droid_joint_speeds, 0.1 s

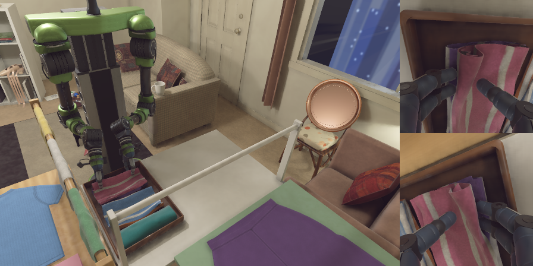R joints -5 -20 128 -22 -55 -159, 448 -242 51, 26 -12 -96, -93 21 -29, 24, tips 0 -21 146, 12 20 147, -12 20 147. L joints -49 -1 111 -37 -67 -131, 450 -83 51, 27 -10 -96, 96 -4 28, 25, tips 0 22 146, 12 -20 147, -12 -20 147. Torso joints 551. Base. Camera 1388 -396 1004, -63 51 -59, 60 80 5

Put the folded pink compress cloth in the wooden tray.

[0.00, -0.02, 0.19, 0.09, -0.25, -0.10, 0.80, 0.000, 0.000, 0.000, 0.000, 0.000, 0.000, 0.000, 0.000, 0.000, -0.03, 0.04, 0.10, 0.12, -0.26, -0.10, 0.79, 0.000, 0.000, 0.000, 0.000, 0.000, 0.000, 0.000, 0.000, 0.000, 0.000, 0.000, 0.000, 0.00]
